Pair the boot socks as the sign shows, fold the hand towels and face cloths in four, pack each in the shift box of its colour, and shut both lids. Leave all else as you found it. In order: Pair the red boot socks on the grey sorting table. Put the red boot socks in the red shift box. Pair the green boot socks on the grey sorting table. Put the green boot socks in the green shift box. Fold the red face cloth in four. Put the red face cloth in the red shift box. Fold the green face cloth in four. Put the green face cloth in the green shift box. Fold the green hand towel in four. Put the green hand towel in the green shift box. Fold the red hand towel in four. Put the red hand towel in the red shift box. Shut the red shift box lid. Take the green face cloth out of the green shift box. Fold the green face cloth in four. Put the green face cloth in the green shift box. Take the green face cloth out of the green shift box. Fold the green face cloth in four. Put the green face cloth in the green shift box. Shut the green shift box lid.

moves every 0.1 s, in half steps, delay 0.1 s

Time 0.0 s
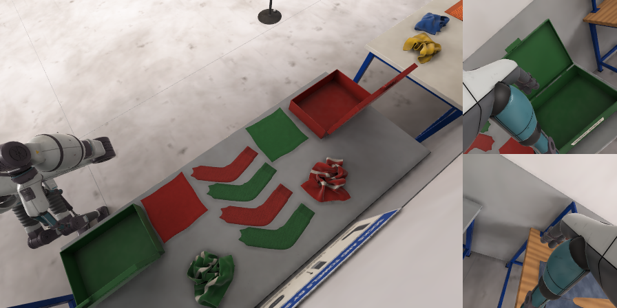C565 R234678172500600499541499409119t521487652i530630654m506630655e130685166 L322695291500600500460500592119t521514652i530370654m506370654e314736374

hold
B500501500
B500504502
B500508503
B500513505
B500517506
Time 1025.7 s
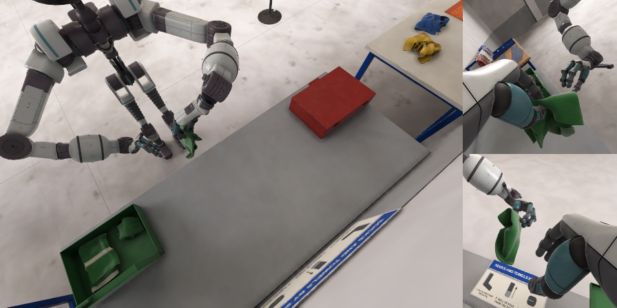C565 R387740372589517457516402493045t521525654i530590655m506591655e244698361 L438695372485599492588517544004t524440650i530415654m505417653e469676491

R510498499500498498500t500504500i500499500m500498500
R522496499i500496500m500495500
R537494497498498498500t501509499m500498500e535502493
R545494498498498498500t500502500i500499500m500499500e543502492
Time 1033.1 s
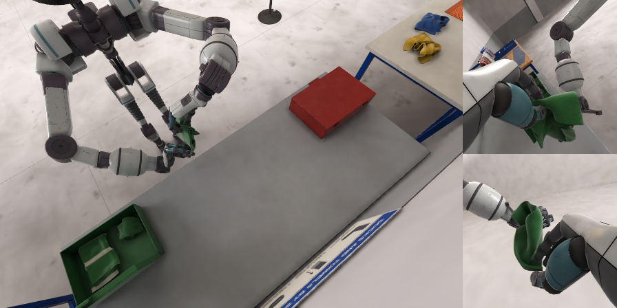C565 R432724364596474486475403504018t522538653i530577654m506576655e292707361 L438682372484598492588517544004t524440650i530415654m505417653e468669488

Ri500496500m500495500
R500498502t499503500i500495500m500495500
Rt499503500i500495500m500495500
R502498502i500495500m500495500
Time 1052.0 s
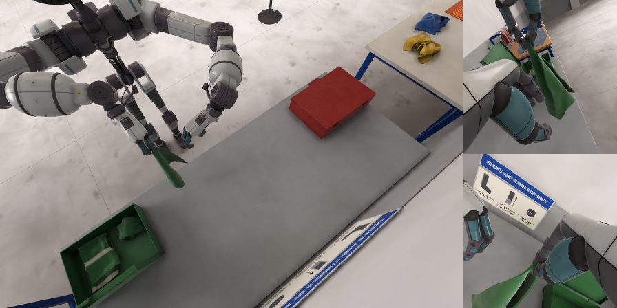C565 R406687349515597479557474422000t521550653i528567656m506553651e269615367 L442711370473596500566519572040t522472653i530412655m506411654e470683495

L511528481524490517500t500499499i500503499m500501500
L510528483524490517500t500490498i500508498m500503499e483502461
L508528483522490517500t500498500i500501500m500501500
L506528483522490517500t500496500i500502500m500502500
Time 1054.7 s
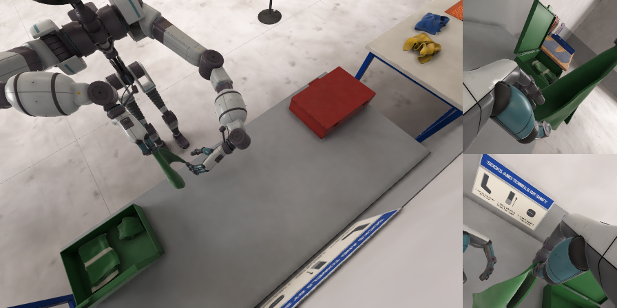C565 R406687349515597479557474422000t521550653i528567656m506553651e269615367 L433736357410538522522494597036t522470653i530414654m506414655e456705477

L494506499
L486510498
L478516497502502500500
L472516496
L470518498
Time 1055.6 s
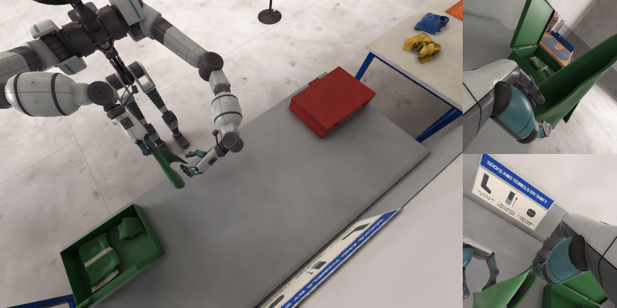C565 R406687349515597480557474422000t521550653i528567656m506553651e269615367 L423742357410538524523493597036t522470653i530414654m506414655e455710479

L477510509e504510517
L481508508e504508513
L487504504e503504508
hold
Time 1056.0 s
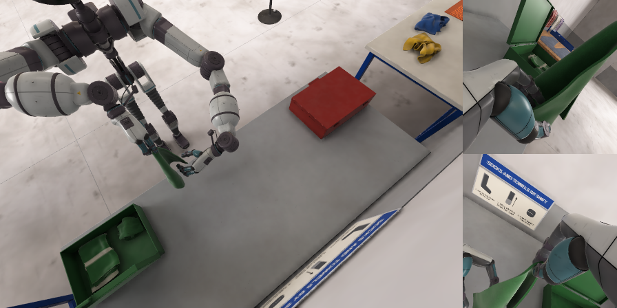C565 R406687349515597479557474422000t521550653i528567656m506553651e269615367 L419744359410538523522493597036t522470653i530414654m506414655e456711482

hold
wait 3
Lt500498500i500501500m500502500
Lt500495500i500504500m500505500
Lm500505500
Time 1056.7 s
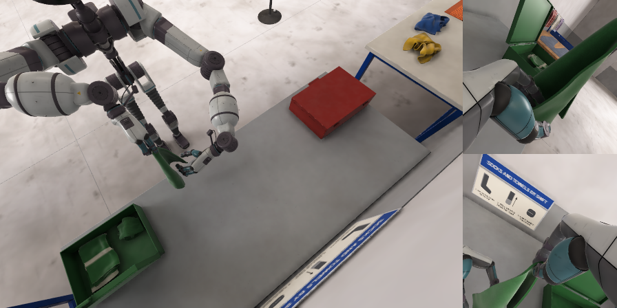C565 R406687349515597479557474422000t521550653i528567656m506553651e269615367 L418744359410538523522493597035t522470653i530414654m506415655e456712482

Lt500495500i500504500m500505500
Lt500496500i500504500m500505500
Lt500496500i500504500m500505500
Lt500496500i500504500m500505500
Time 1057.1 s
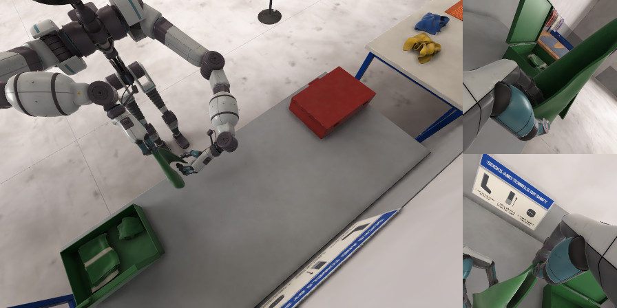C565 R406687349515597479557474422000t521550653i528567656m506553651e269615367 L418744359410538523522493597023t522464653i530419654m506421655e456712482

Lt499496500i500504500m500505500
Lt499496500i500504500m500505500
Lt500496500i500505500m500506500
Lt500496500i500505500m500506500
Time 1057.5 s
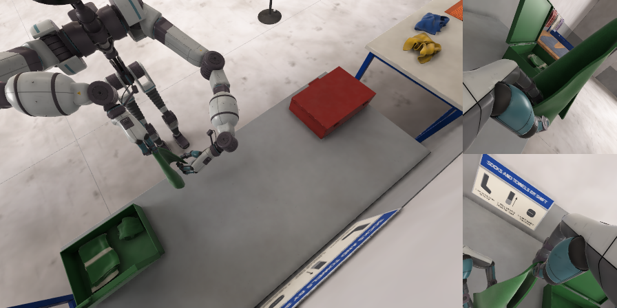C565 R406687349515597479557474422000t521550653i528567656m506553651e269615367 L418744359410538523522493597013t521459653i530424654m506427655e456712482

Lt500496500i500505500m500506500
Lt500496500i500505500m500505500
Lt500495500i500505500m500505500
Lt500495500i500505500m500506500
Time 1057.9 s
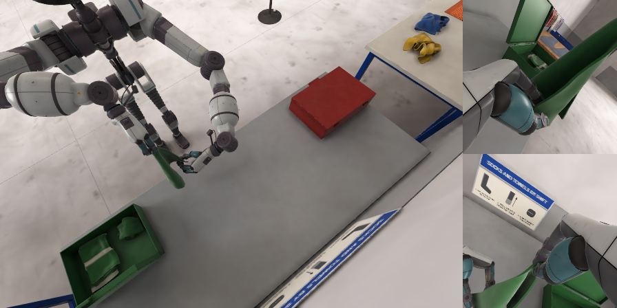C565 R406687349515597479557474422000t521550653i528567656m506553651e269615367 L418744359410538523522493597001t522454653i530431655m506435655e456712482

Lt500495500i500505500
Lt500493500i500506500m500504499
Lt500497499i500507499
Lt500490497i500507498m500504498
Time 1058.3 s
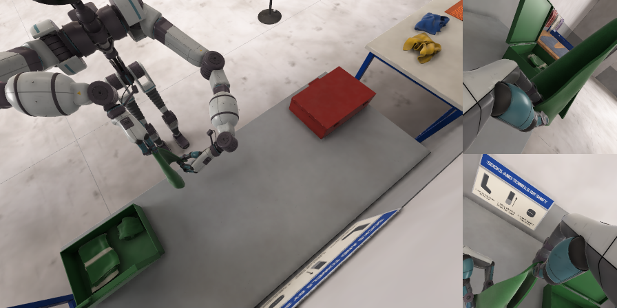C565 R406687349515597479557474422000t521550653i528567656m506553651e269615367 L418744359410538523522493597000t522454655i530433656m506437656e456712482

Lt501477492i499515494m501508496
Lt503465487i499521491m501511494
Lt504462484i498523489m501512493
Lt504464484
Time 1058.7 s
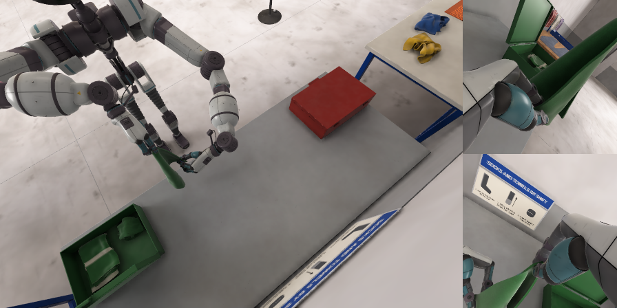C565 R406687349515597479557474422000t521550653i528567656m506553651e269615367 L418744359410538523522493597000t520452654i525434655m505439655e456712482

hold
Lm503509495
hold
hold
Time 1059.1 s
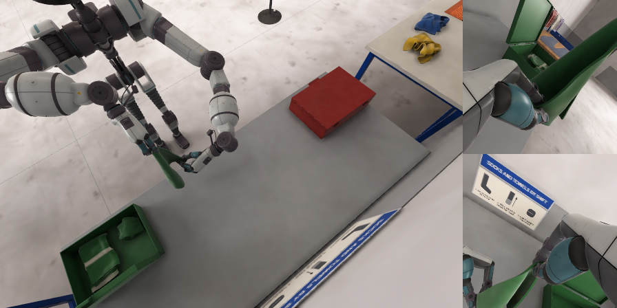C565 R406687349515597479557474422000t521550653i528567656m506553651e269615367 L418744359410538523522493597000t524450654i533434656m505442653e456712482

hold
hold
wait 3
R500500498500498500500 L508494503499494496500
R499500496500496500500 L517488508497490492500
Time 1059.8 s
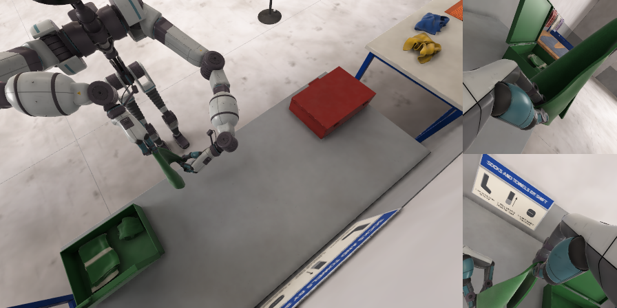C565 R406687348515597480557474422000t521550653i528567656m506553651e269615367 L419744359410539522521493598000t524450654i533434656m505442653e457711483

R497500494500496502500 L526482514496486487500
R497500492502494502500 L530478516494482483500
R499500490502494500500 L532476518494478483500
R497500490500494500500 L532476518494478483500
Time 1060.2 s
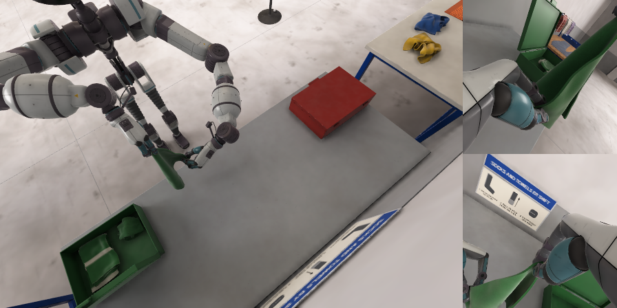C565 R405687347515597481561476424000t521550653i528567656m506553651e267616366 L425740362413549509507495600000t524450654i533434656m505442653e464707495

R497502490500494500500 L528476518494480483500
R498502488502494500500 L526474516494480483500e531460557
R500502488502494502500 L522478515496480483500
R499502490502494500500e494498501 L522478515494480481500
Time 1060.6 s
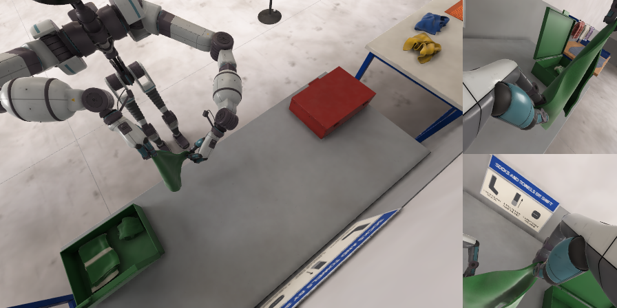C565 R405688344515597482564476427000t521550653i528567656m506553651e265618366 L431735364420560495492498600000t524450654i533434656m505442653e471699507

R499502490500494500500 L518480515494480481500
R497502490500494500500 L516478514494480483500
R498504488502492502500 L510482513496480483500
R500504488502492500500 L509480511498478484500
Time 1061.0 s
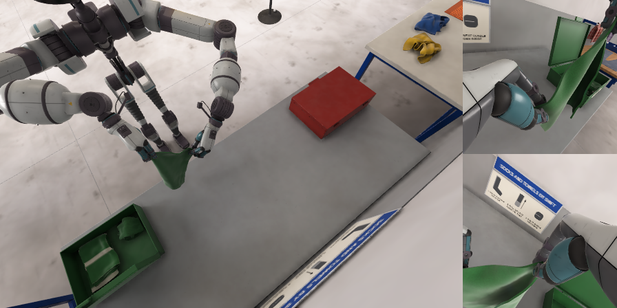C565 R405688342516597484569478431000t521550653i528567656m506553651e264618366 L435731367432570480476504597000t524450654i533434656m505442653e475690516

R500502488502492500500 L507478509502478484500
R500504488500490500500 L505480511504478484500
R500506488500490500500 L502480512506476485500
R499508490502490500500 L502480512506476485500e507438511
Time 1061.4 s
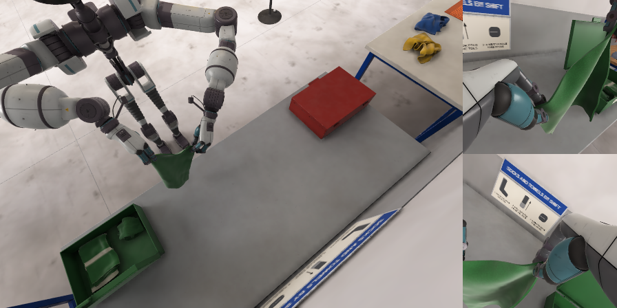C565 R405689340516598485573478435000t521550653i528567656m506553651e262620365 L436728369442577472462505592000t524450654i533434656m505442653e477677521

R500508488502490500500 L502480512506478485500e503450506
R502510488502490500500 L500480512506478485500
R502510488500490500500 L498478512506476487500
R502514488500490500500 L498484512506476487500
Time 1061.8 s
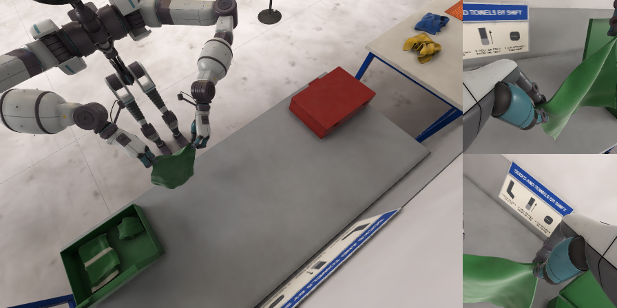C565 R405691337517598488577479440000t521550653i528567656m506553651e261622364 L437724372456583467447506585000t523450654i533434656m505442653e478669523

R502512488502490500500 L498482512506478485500
R502510488502490500500 L496480512506478485500
R502512488502490500500 L492482511506476485500
R500512486500490500500e500504498 L491486511506476485500e497482477
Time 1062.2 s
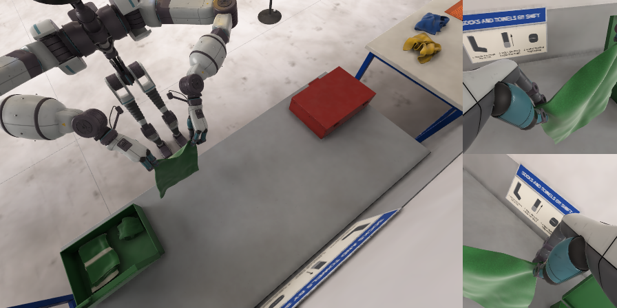C565 R405694335517598490582480446000t521550653i528567656m506553651e261625363 L437720374471589464434509575000t523450654i533434656m505442653e477668522

R500512486500490500500 L491486511506478485500
R502510486502490500500 L491486511508478485500
R502514486502488500500 L491486511510476487500
R502512484502486500500 L489486509509476489500
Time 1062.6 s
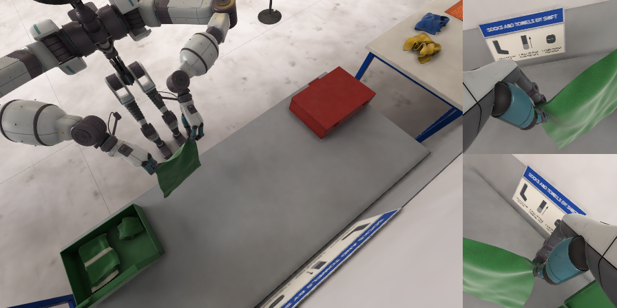C565 R406697332517598492586481453000t521550653i528567656m506553651e261626362 L436717377486592464424513563000t523450654i533434656m505442653e476664516

R502512482500484500500 L485488506509476491500
R502512482500482500500 L481488504511476493500e485470446
R502512482502480500500 L476488501513476494500e480470435
R500514482502478500500 L472488498513476494500e477474430
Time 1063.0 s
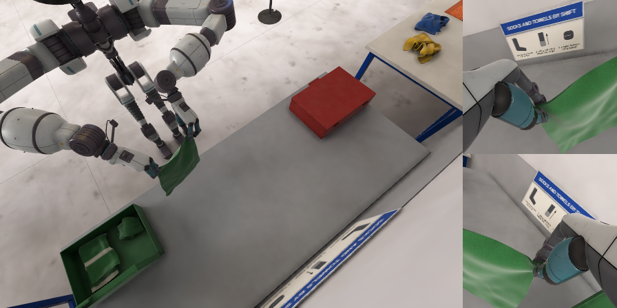C565 R407699329517598495592482465000t521550653i528567656m506553651e261632360 L433714378497595468414514550000t523450654i533434656m505442653e474659506

R503514480500480498500 L468492496513476494500
R503514480500480498500 L467490494513474494500
R503514480502480500500 L463492493515474496500
R503514478502478500500 L459490493515474496500
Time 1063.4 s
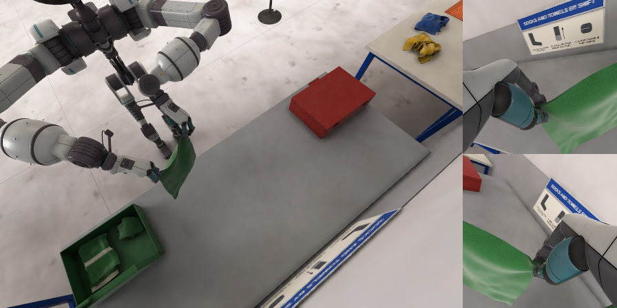C565 R407702325518598498596482479000t521550653i528567656m506553651e262641358 L427712377505597476407514534000t523450654i533434656m505442653e468655491

R505514478500478500500 L455490490513476496500e456476418
R505516478500480500500e519536490 L453492488513476494500e450460419
R505516478500480500500 L451492490513476494500e440448417
R505514478500480500500 L449490489513476496500e436440423
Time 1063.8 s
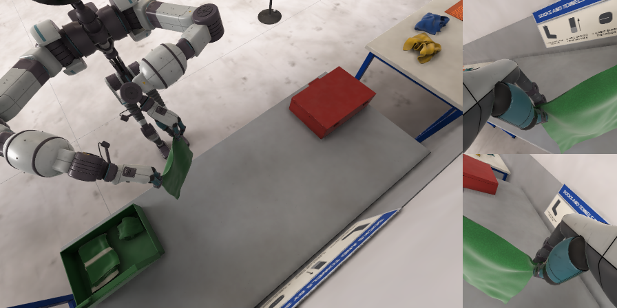C565 R408705320518598501598482494000t521550653i528567656m506553651e266649356 L418710375513598485403515518000t523450654i533434655m505442653e458647474

R503516480502482500500 L453494490513476496500e436444431
R504512482502484500500 L459494489511480495500e441452442
R504508486500488500500 L469494492508486497500e451460457
R503508492500492500500 L478496495506490499500e462470469
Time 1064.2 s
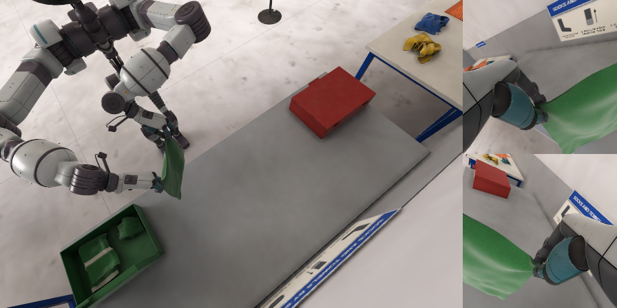C565 R409708317517598505598482506000t521550653i528567656m506553651e271655355 L409709373517598494402517505000t523450654i533434655m505442653e446637462

R503502496 L488498498e482486485
Le496496497
hold
hold
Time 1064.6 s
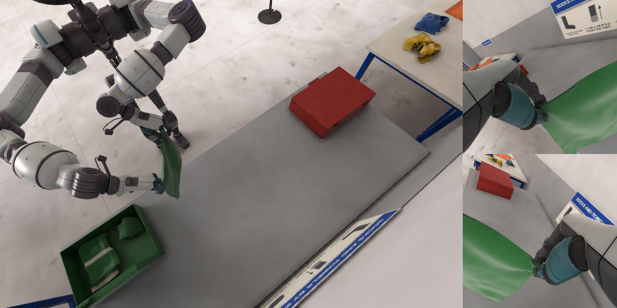C565 R409708316517598505598482507000t521550653i528567656m506553651e272656354 L408708373517598496402517503000t523450654i533434655m505442653e444635460

hold
hold
R498500498
R498500498
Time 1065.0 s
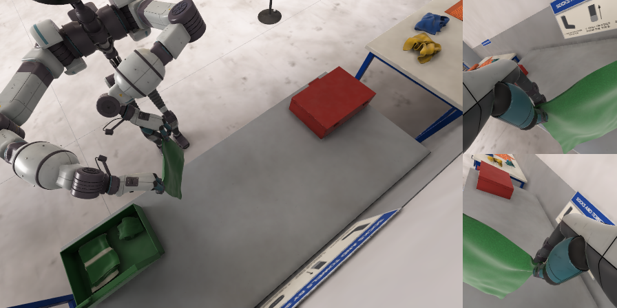C565 R409708316517598505598482507000t521550653i528567656m506553651e272656354 L408708373517598496402517503000t523450654i533434655m505442653e444635460

hold
hold
hold
hold
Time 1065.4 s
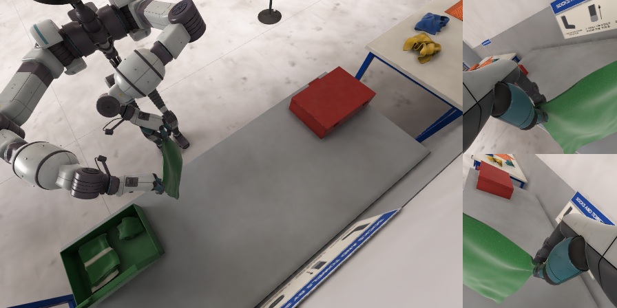C565 R409708316517598505598482507000t521550653i528567656m506553651e272656354 L408708373517598496402517503000t523450654i533434655m505442653e444635460

hold
hold
hold
hold
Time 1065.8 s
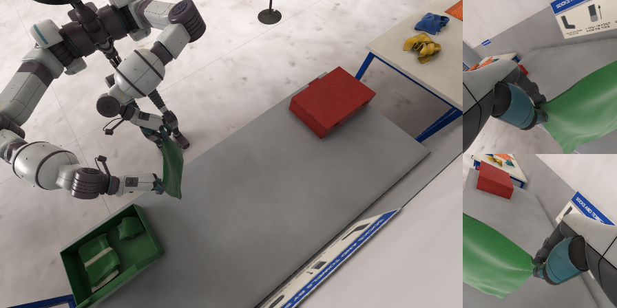C565 R409708316517598505598482507000t521550653i528567656m506553651e272656354 L408708373517598496402517503000t523450654i533434655m505442653e444635460

hold
hold
hold
hold
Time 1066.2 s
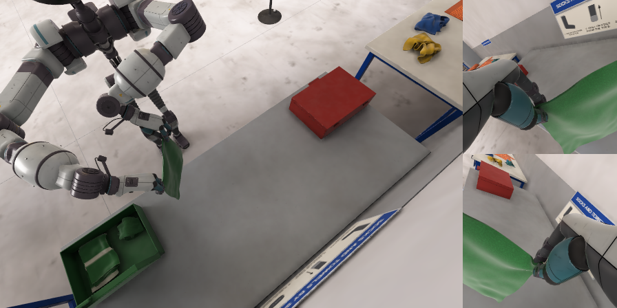C565 R409708316517598505598482507000t521550653i528567656m506553651e272656354 L408709373517598496402517503000t523450654i533434655m505442653e444635460

hold
hold
hold
hold
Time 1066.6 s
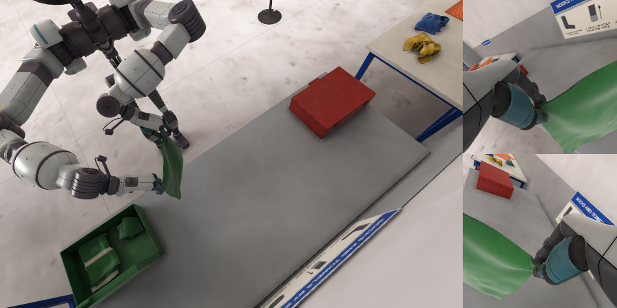C565 R409708316517598505598482507000t521550653i528567656m506553651e272656354 L408708373517598496402517503000t523450654i533434655m505442653e444635460

hold
B501500502
B503499510
B507497523
B511496537
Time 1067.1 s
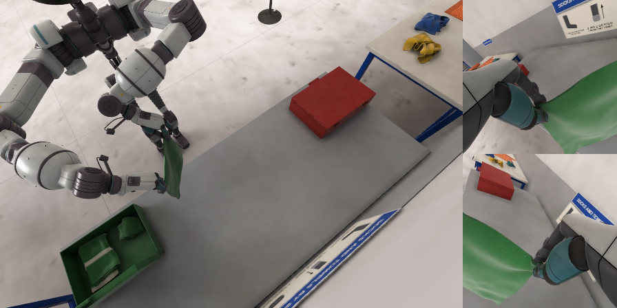C565 R418708319517598506598482512000t521550653i528567656m506553651e277656352 L414708376518598496402518498000t523450654i533434655m505442653e446635463

B515495549
B518494559
B520493567
B522493573
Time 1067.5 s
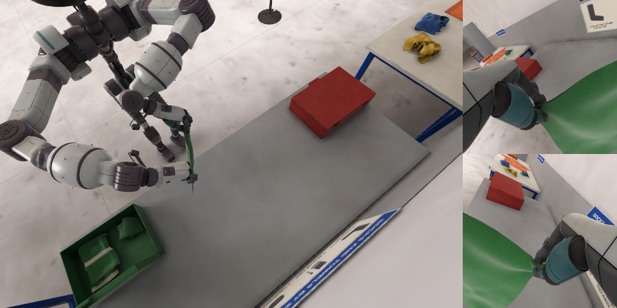C565 R450709331516598509595482527000t521550653i528567656m506553651e308656342 L437709387518598499403517483000t523450654i533434655m505442653e456635480

L500498502 B523493576
B523493576
B522493573
B520494568
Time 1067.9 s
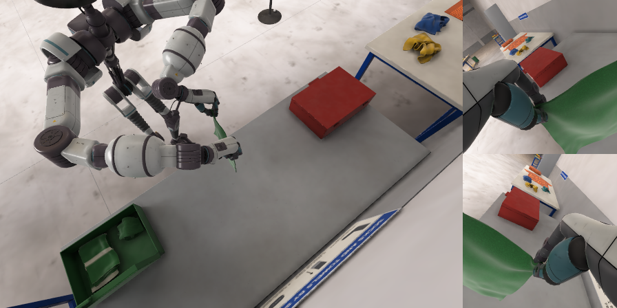C565 R492709358513598512586483547000t521550653i528567656m506553651e351656337 L467709410517598503409517462000t523450654i533434656m505442653e464635504

B518494561
B515495551
B512496540
B508497527
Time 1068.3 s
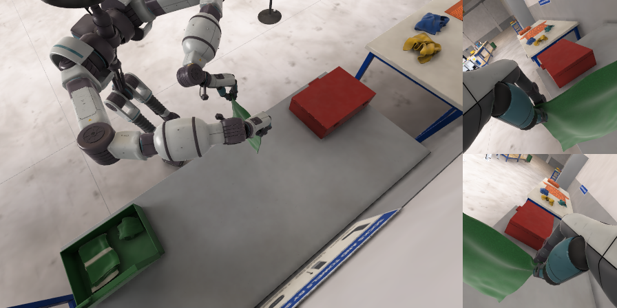C565 R517709383511598514578483560000t521550653i528567656m506553651e381656339 L484709430516598506416517448000t523450654i533434656m505442653e466635522

B504498513
hold
hold
hold
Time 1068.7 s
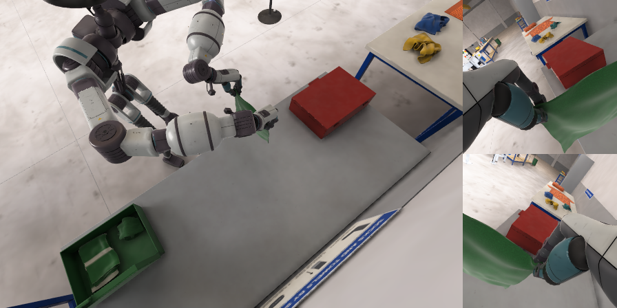C565 R520708386511598514577483562000t521550653i528567656m506553651e385656340 L486708432516598506417517446000t523450654i533434656m505442653e466635525

hold
hold
hold
hold
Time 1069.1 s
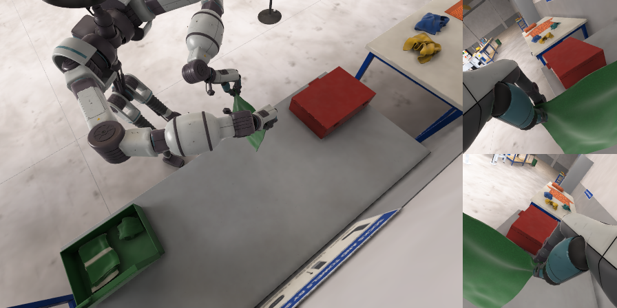C565 R520709386511598514576483562000t521550653i528567656m506553651e385656340 L486709433516598506417517446000t523450654i533434656m505442653e466635525

hold
hold
hold
hold
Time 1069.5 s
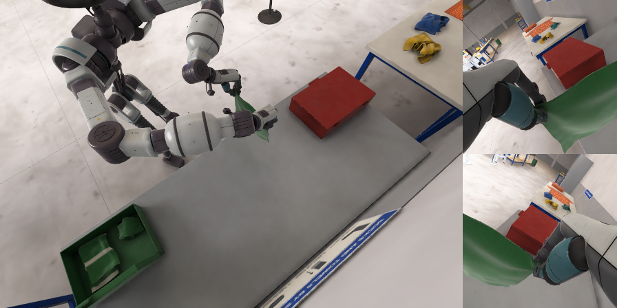C565 R520708386511598514576482562000t521550653i528567656m506553651e385656339 L486708433517598506417517446000t523450654i533434656m505442653e466635525

hold
hold
hold
hold
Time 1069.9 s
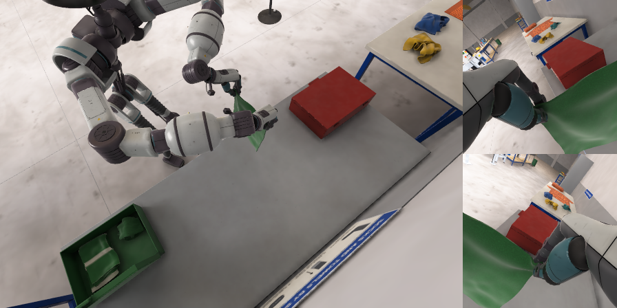C565 R520708386511598514576482562000t521550653i528567656m506553651e385656339 L486708433516598506417517446000t523450654i533434656m505442653e466635525

hold
hold
hold
hold
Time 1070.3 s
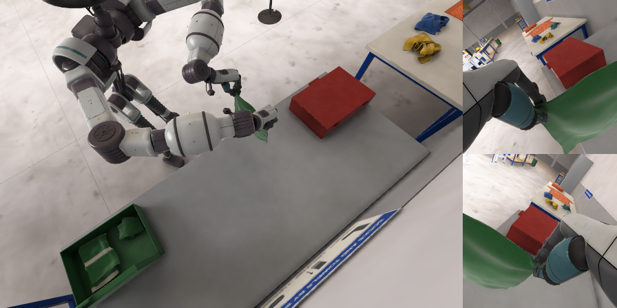C565 R520708386511598514576482562000t521550653i528567656m506553651e385656340 L486708433516598506417517446000t523450654i533434656m505442653e466635525

hold
hold
hold
hold
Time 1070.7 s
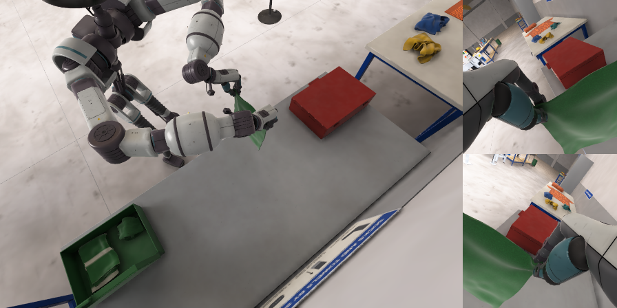C565 R520708386511598514576482562000t521550653i528567656m506553651e385656339 L486708433517598506417517446000t523450654i533434656m505442653e466635525

hold
hold
hold
hold
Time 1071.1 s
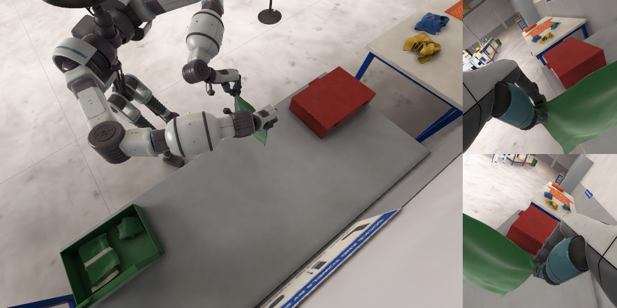C565 R520708386511598514576482562000t521550653i528567656m506553651e385656339 L486708433516598506417517446000t523450654i533434656m505442653e466635525

hold
hold
hold
hold
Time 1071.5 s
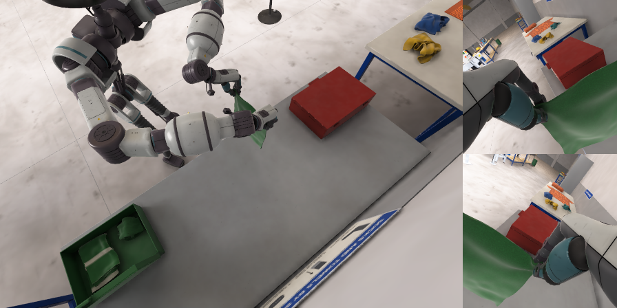C565 R520708386511598514576482562000t521550653i528567656m506553651e385656340 L486708433517598506417517446000t523450654i533434656m505442653e466635525

hold
hold
hold
hold
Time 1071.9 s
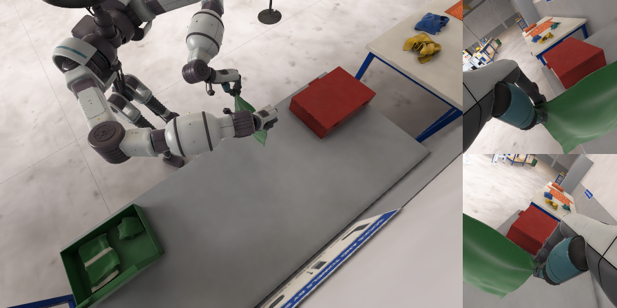C565 R520708386511598514576482562000t521550653i528567656m506553651e385656340 L486708433517598506417517446000t523450654i533434656m505442653e466635525

hold
hold
hold
hold
